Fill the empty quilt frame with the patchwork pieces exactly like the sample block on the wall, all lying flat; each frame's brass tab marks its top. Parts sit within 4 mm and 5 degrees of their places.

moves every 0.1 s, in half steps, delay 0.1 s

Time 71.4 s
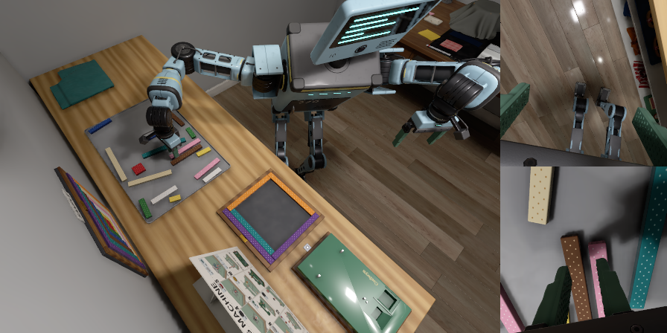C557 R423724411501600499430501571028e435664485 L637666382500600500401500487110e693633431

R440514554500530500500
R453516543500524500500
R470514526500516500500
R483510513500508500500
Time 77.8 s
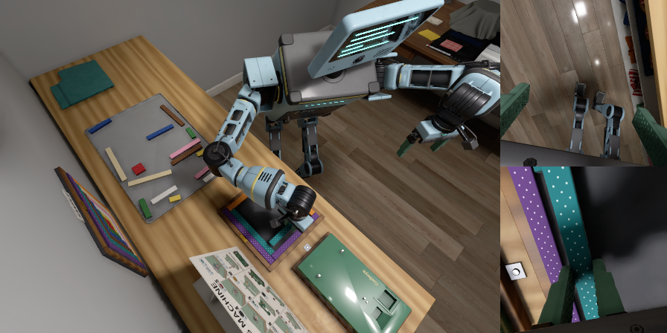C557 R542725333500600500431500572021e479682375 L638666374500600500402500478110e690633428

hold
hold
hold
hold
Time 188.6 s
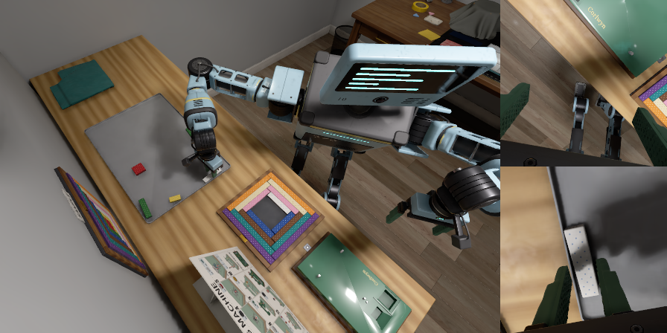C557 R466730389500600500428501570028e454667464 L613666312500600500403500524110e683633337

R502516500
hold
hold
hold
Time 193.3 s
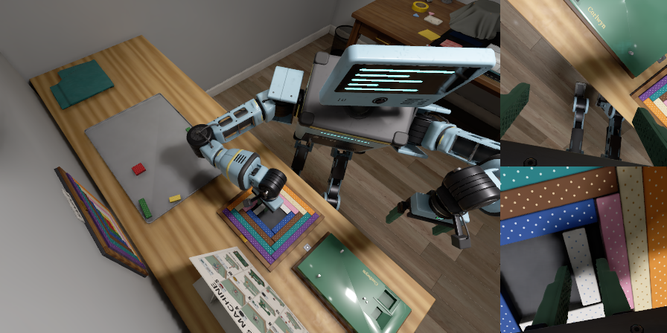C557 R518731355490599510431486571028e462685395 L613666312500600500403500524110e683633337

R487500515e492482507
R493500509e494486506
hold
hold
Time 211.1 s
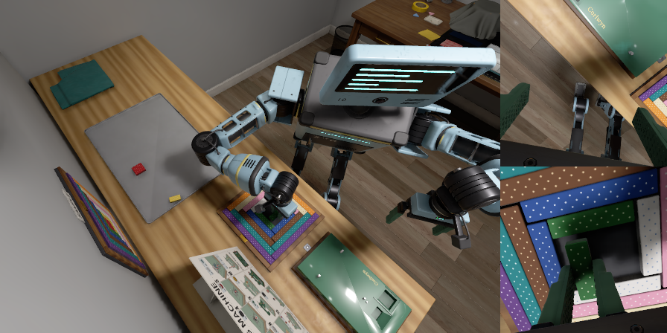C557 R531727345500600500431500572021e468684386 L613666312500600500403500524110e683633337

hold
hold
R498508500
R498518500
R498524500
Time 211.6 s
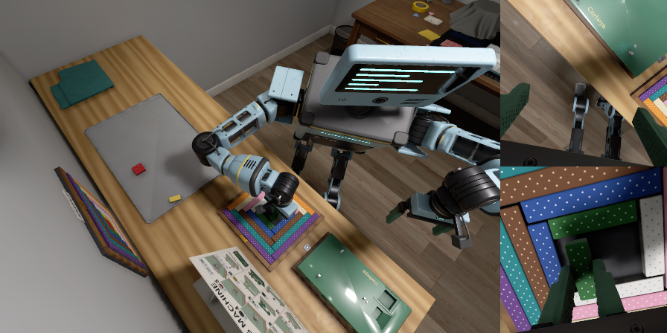C557 R531729345500600500431500572021e468685387 L613666312500600500403500524110e683633337

R500526500
R500518500
hold
hold
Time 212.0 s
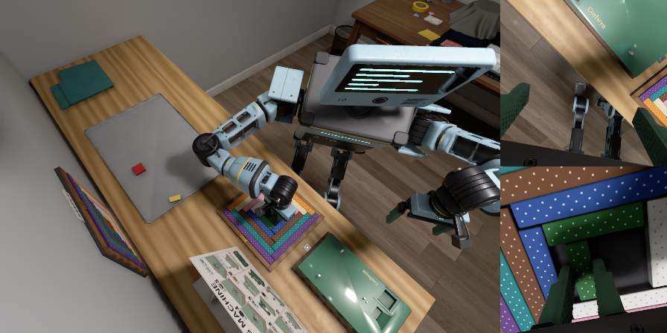C557 R530732345500600500431500572021e468687387 L613666312500600500403500524110e683633337

R500500500500500500510
R500500500500500500507
hold
hold
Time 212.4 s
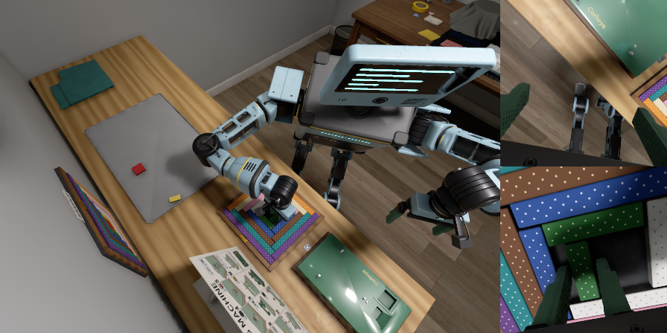C557 R530732345500600500431500572028e468687387 L613666312500600500403500524110e683633337

R500498500498500498500
R500494500487500489500
R500490500479500479500
R506492494479500479500
R513496485485500485500
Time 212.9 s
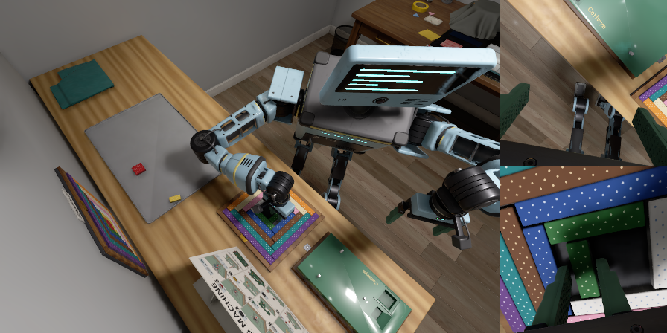C557 R531731345507599492431511572028e464688392 L613666312500600500403500524110e683633337

R515500483491500493500
R511500487
R506500494
hold
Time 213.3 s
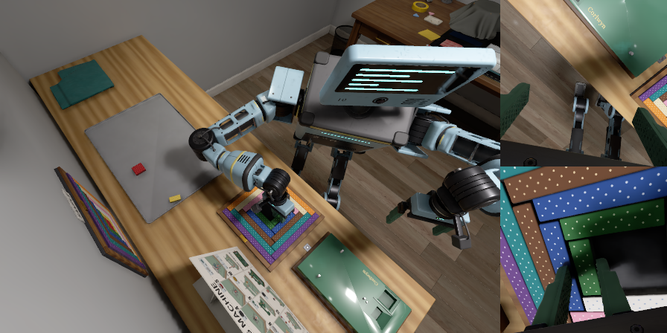C557 R533731342514598484432521570028e463689394 L613666312500600500403500524110e683633337

hold
R491490509509500507500
R483478519517500515500
R476472528519500517500
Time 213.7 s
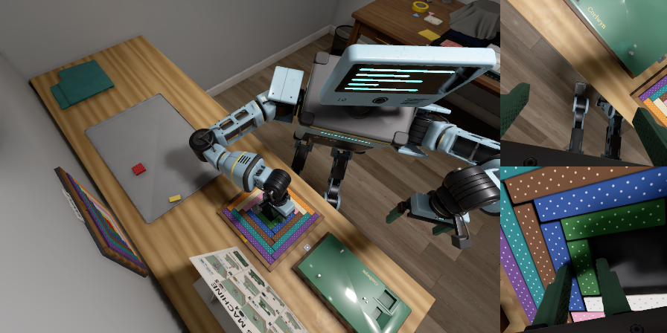C557 R533730343512598487432518571028e464688393 L613666312500600500403500524110e683633337

R466474534517502515500
R447478548513504511500e476476532
R436484558e458474565
R427490569504502502500
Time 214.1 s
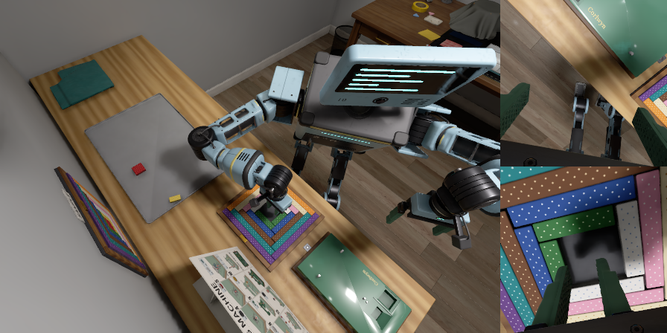C557 R525725350502600499432502573028e462683394 L613666312500600500403500524110e683633337

R423494573502504502500
R419498574
R419500576500504500500
R419500576500506500500
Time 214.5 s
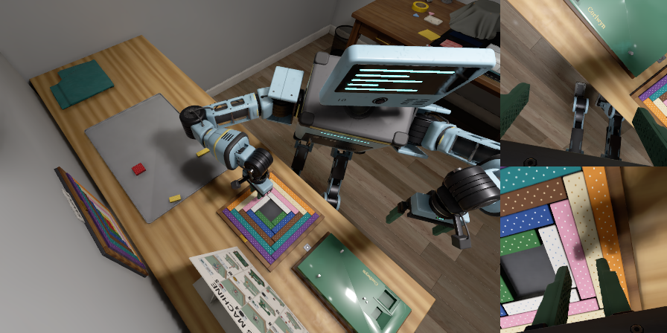C557 R509723366500600500433500575028e452679416 L613666312500600500403500524110e683633337

R419500576
R421500574500504500500
R419500574502504500500
R417500576502504502500
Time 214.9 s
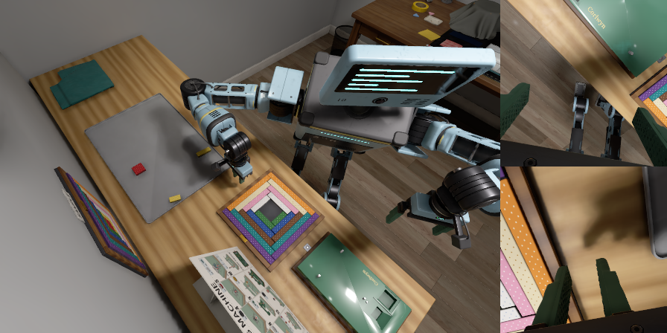C557 R492723382501600500436501577028e450673446 L613666312500600500403500524110e683633337

R419500576500504502500e538468624
R419502576500504500500e548468613
R419504576500504500500e553470599
R417508578502504502500e552478585
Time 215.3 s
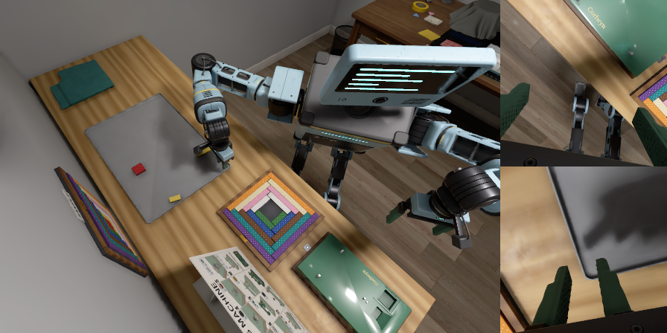C557 R475723398501600500438501579028e458665473 L613666312500600500403500524110e683633337

R421510574500504502500
R432516563500504502500
R447516550
R466514532
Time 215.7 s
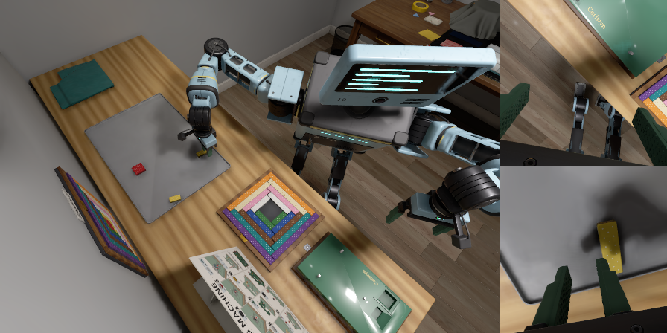C557 R459726414501600500441501580028e469660489 L613666312500600500403500524110e683633337

R481512517
R492506507500502500500
hold
hold
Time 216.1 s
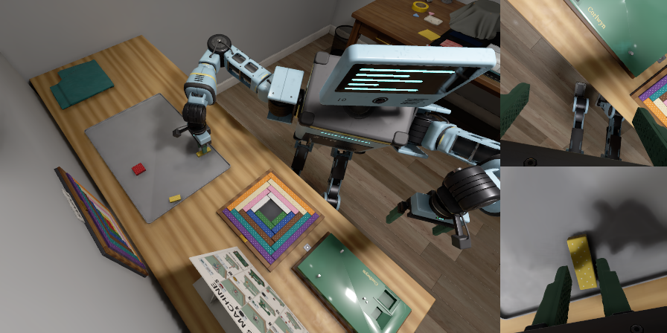C557 R454728418501600500441501581028e472659492 L613666312500600500403500524110e683633337

hold
R502512498
R504524500e496508494
R504528500
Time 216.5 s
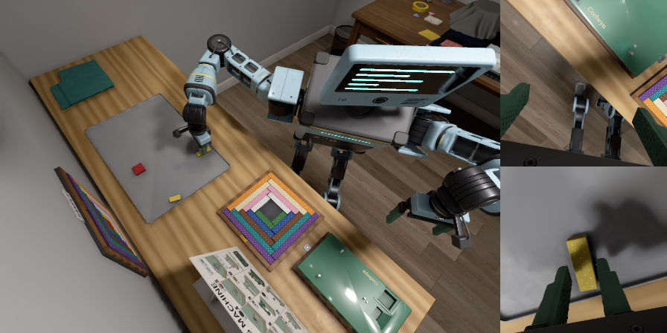C557 R455731418501600500442500581028e471660491 L613666312500600500403500524110e683633337

R502522500
R500514500
hold
hold
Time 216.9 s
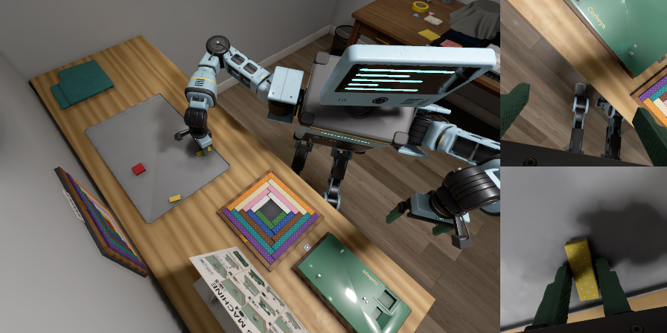C557 R455734418501600500442501581028e471660491 L613666312500600500403500524110e683633337

hold
R500500500500500500487
hold
hold
hold
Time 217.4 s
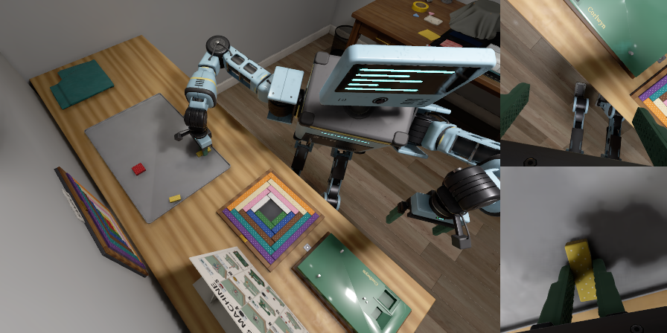C557 R455734418501600500442501581021e471660491 L613666312500600500403500524110e683633337

R500490500
R500474500500500500492
R506462494500496500500
R513458483500490500500
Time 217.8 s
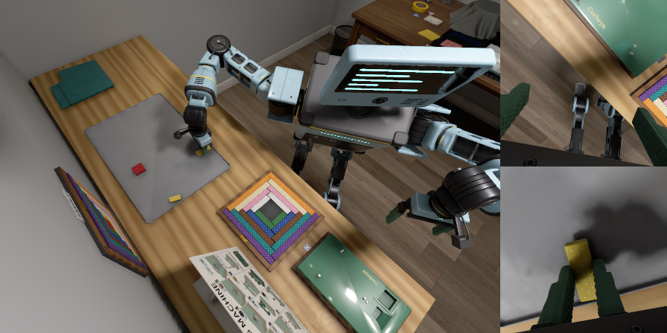C557 R455730418501600500441501581021e471660491 L613666312500600500403500524110e683633337

R522464468500482500500
R531472456500474500500e474514472
R539482447502468500500e463518454
R544488441500464500500e460520445
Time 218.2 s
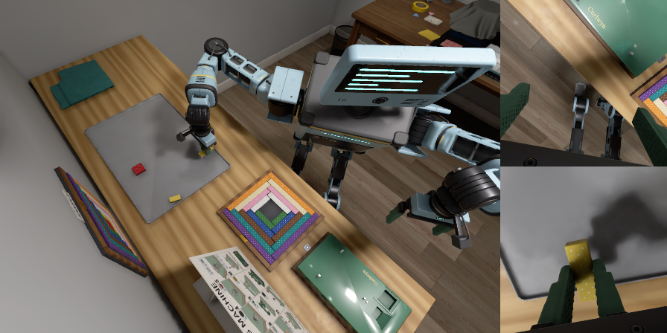C557 R460723411500600500430500571021e468661488 L613666312500600500403500524110e683633337

R548494439500462498500
R548498441500462498500
R550500442500462500500
R552502442500464500500
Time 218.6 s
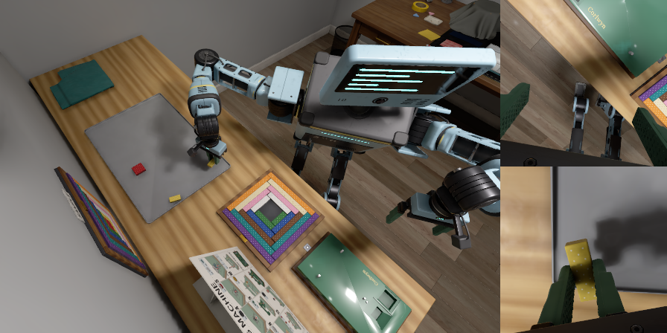C557 R470722398501600501412500548021e459664475 L613666312500600500403500524110e683633337

R552502444500464500500
R554500444498462500500
R556500446498462498500
R557500448500462498500
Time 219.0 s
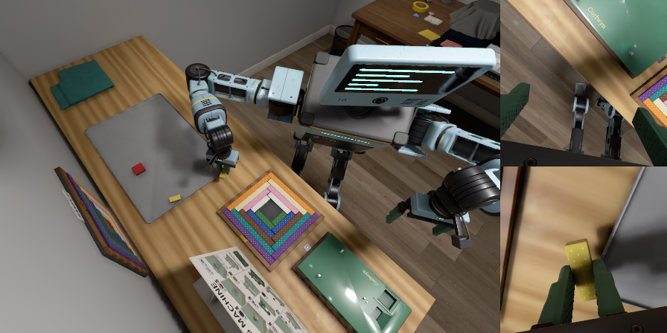C557 R483722384500600500402500519021e451670454 L613666312500600500403500524110e683633337

R557500450500462500500
R559500450500462500500
R561500450500462500500
R561500452500462500500e506518405
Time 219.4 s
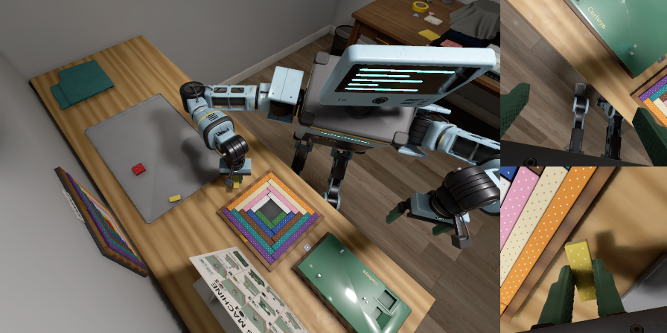C557 R493722375500600501400500494021e450675439 L613666312500600500403500524110e683633337

R561500454500462500500
R561500456498464500500
R563504458498464498500
R563504458500462498500
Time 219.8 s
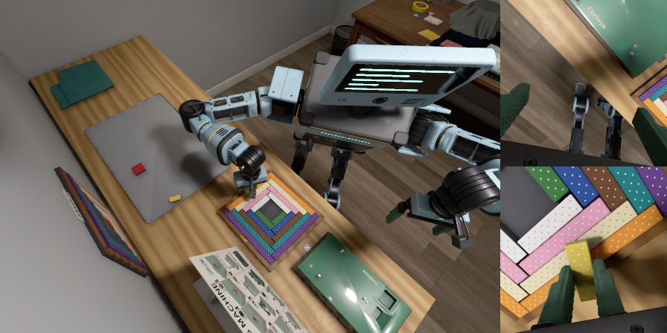C557 R506722365500600500406500466021e452679419 L613666312500600500403500524110e683633337

R565508459500462500500
R568512461500462500500
R560516466500466500500e533510432
R550518473498472500500
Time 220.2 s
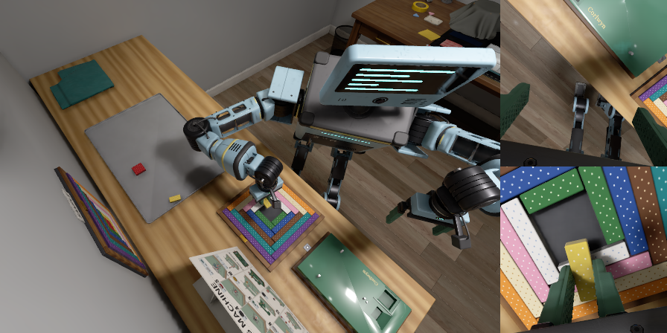C557 R520724356500600501419501441021e458683401 L613666312500600500403500524110e683633337

R535516480498480500500
R521514489500488500500
R510510495500494498500
hold
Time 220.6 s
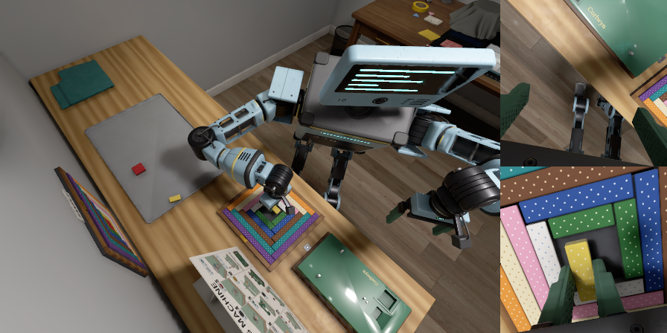C557 R527727352500600501428500431021e463685393 L613666312500600500403500524110e683633337

R500500500500500500500
hold
hold
R500508500
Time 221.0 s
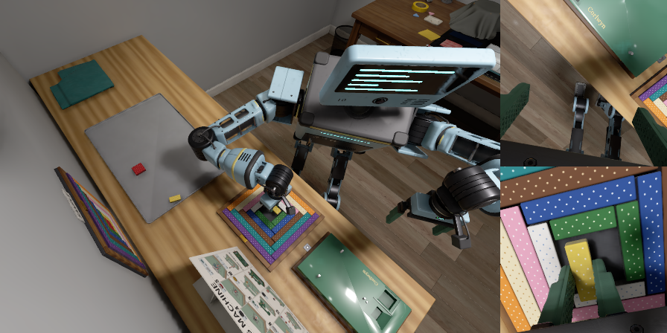C557 R527728352500600501428500431021e463685392 L613666312500600500403500524110e683633337

R500516500500500502500
R498524500
R500526500
R500518500
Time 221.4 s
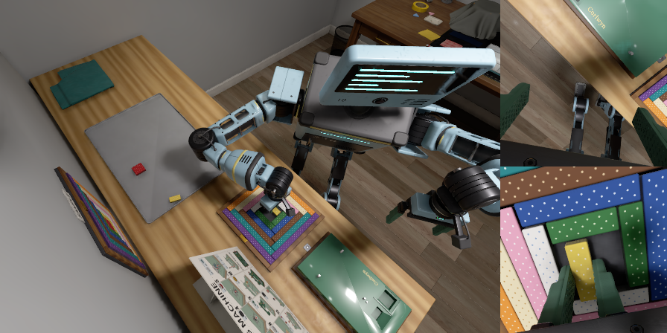C557 R527731352499600501428500431021e464687392 L613666312500600500403500524110e683633337

hold
hold
R500502502500500500510
R500502502500500500507
hold
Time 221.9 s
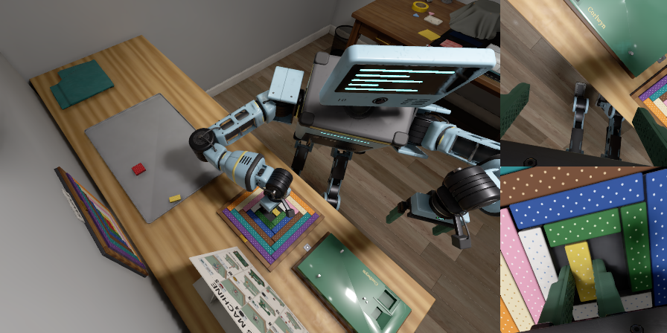C557 R527733352499600501428500431021e464688393 L613666312500600500403500524110e683633337

R500500500
R500494498506500494500
R498486498517500481500
R502486504522500476500
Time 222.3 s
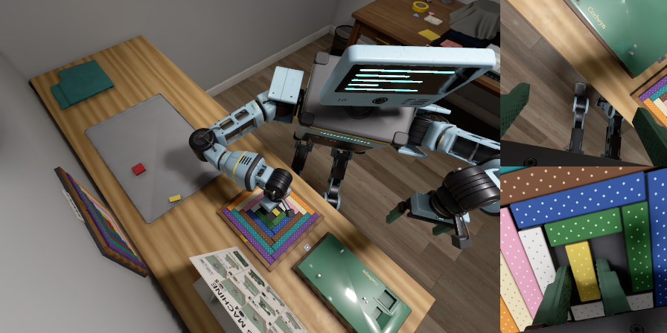C557 R527732352503600504428505431028e463688394 L613666312500600500403500524110e683633337

R513494511519500481500
R519498515511500489500
R515500513
R509500509
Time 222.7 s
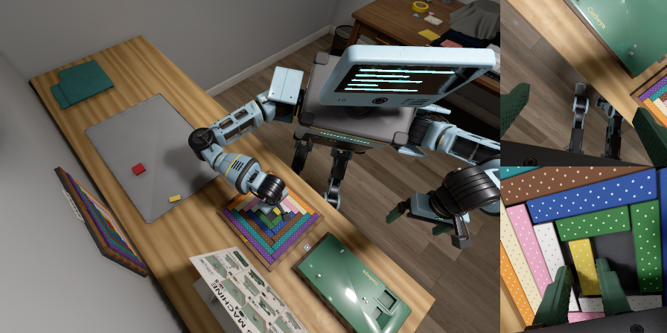C557 R529731354514598515429521432028e463689394 L613666312500600500403500524110e683633337

hold
hold
hold
R491490491490500507500
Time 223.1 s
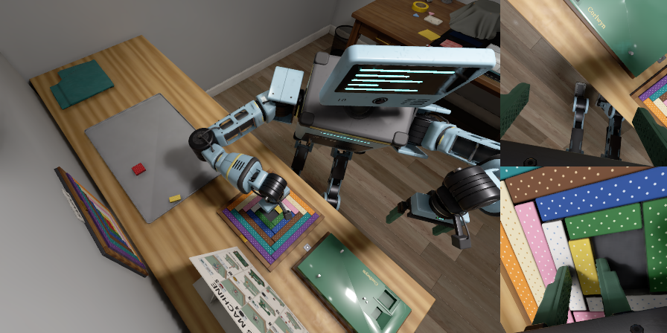C557 R530731355514598515429521432028e463689394 L613666312500600500403500524110e683633337

R481478485483500515500
R467472488481494517500
R454474495483486515500
R430478501487476509500e471474548
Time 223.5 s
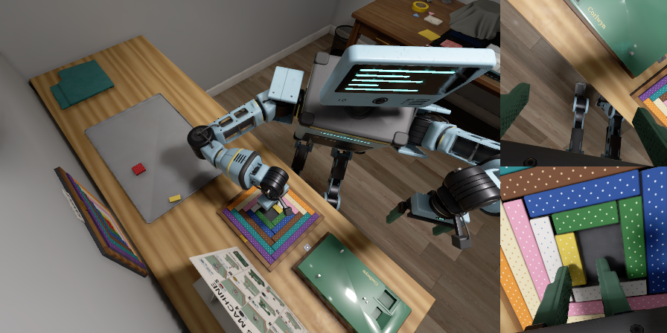C557 R525726353504600505430506429028e462686394 L613666312500600500403500524110e683633337

R412484506492470505500e463474569
R398490509496464502500
R392494507498462502500
R388498508500462502500
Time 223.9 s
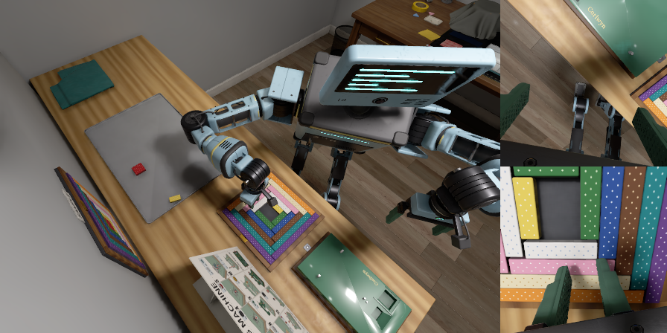C557 R503723355501600500452500412028e454680412 L613666312500600500403500524110e683633337

R388500510500460500500
R386500510500460500500
R388500510500460502500
R390500509500460502500
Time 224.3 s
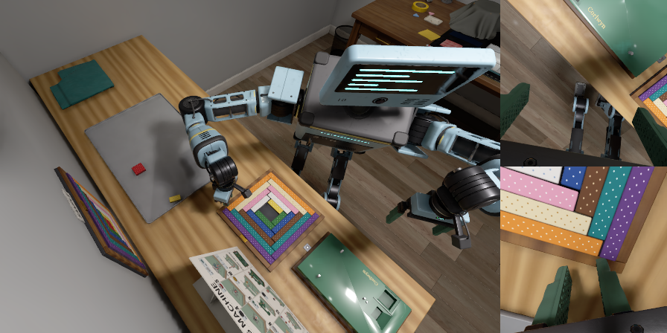C557 R482723357501600501475501403028e451679424 L613666312500600500403500524110e683633337

R390502509498460500500
R388502508498460500500
R388504510500460502500
R390510509500460502500e499492514
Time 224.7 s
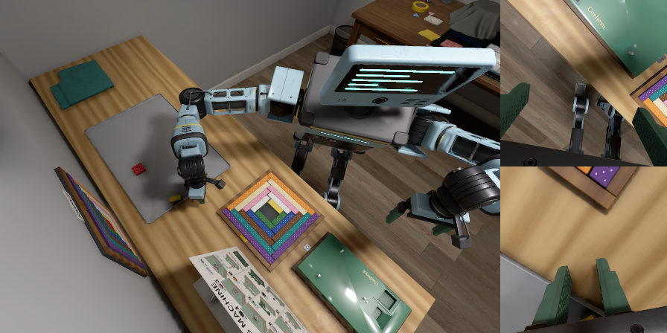C557 R458723359501600500505500400028e450677433 L613666312500600500403500524110e683633337

R392514509500462502500e499490510
R408514506498468502500e500498502
R428516507500474502500e500502496
R456516503500482500500e500500494
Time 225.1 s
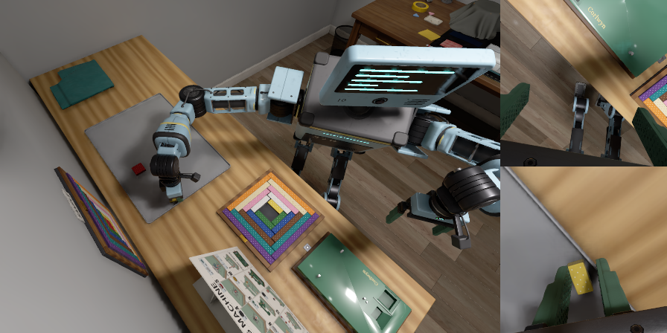C557 R437726361501600501530500404028e450676435 L613666312500600500403500524110e683633337

R476512500498490500500e500502496
R490506501
R498502500500498502500
hold
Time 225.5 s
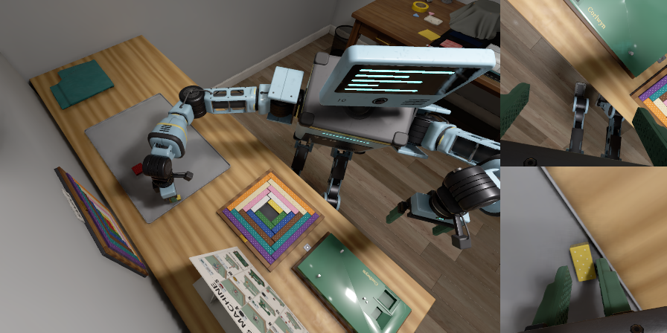C557 R432728361501600500536500407028e450676435 L613666312500600500403500524110e683633337

hold
R500510500
R500522500
R500522500
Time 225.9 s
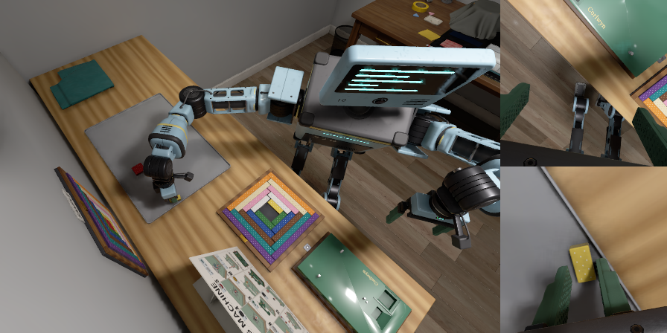C557 R432730361500600501536501407028e450676435 L613666312500600500403500524110e683633337

R502514500
R500508500
hold
R500500500
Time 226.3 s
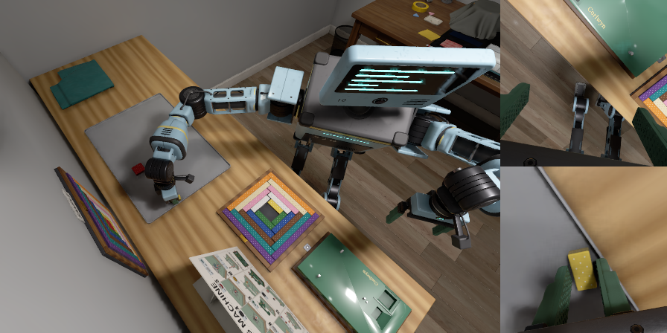C557 R432732361500600501536500407028e450677435 L613666312500600500403500524110e683633337

hold
R500500500500500500487
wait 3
R500498500500500500492
R500484500
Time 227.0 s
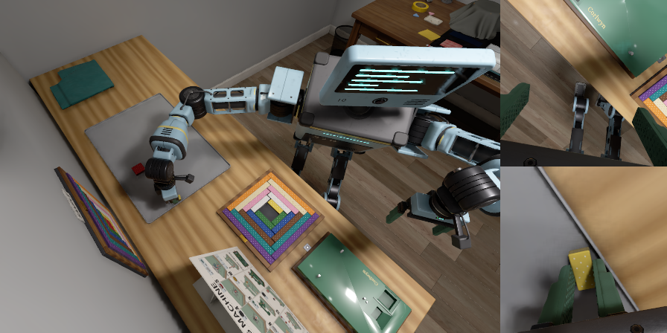C557 R432732361500600501536500407021e450677435 L613666312500600500403500524110e683633337

R502466500
R518460499500498500500
R538462495500496500500
R562468492500492500500
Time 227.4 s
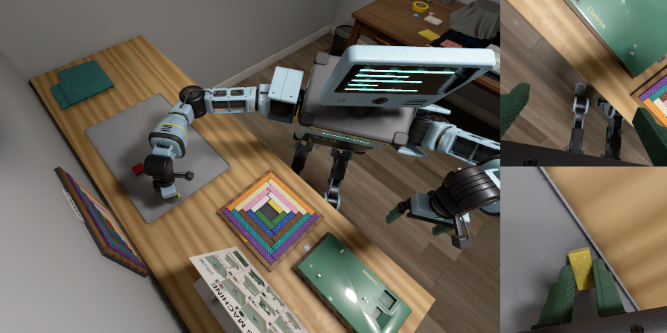C557 R435726361500600501537500407021e450676435 L613666312500600500403500524110e683633337

R582476490500490500500
R596486489502488500500
R601492489502486498500
R603496489500486498500
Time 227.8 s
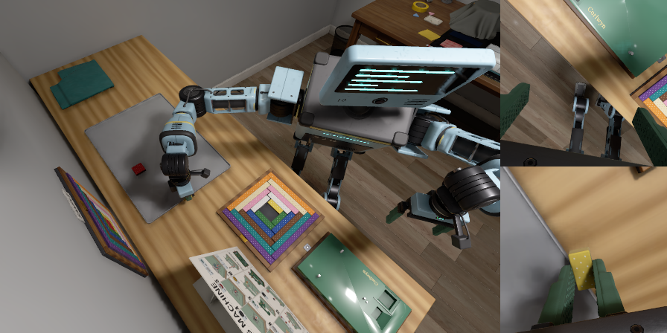C557 R450721359499600501543501410021e450676434 L613666312500600500403500524110e683633337

R605498489500488498500
R605500487500488498500e504504464
R605500487500486500500e505502456
R603500489500486500500
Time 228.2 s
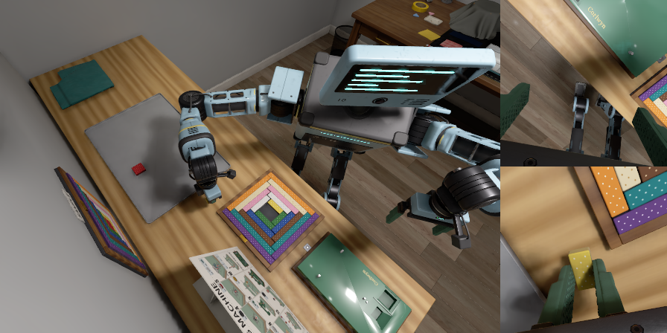C557 R472721356500600501552501414021e450677428 L613666312500600500403500524110e683633337

R605500489502486498500
R605502489502488498500
R605506489500488500500
R605510489500486500500
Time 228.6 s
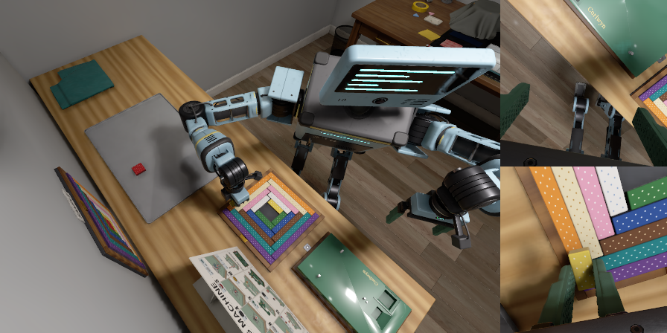C557 R497721353500600501561501421021e454680412 L613666312500600500403500524110e683633337

R601514489500486498500e531512426
R586516490500490498500
R568516493500492500500
R544516497500494500500
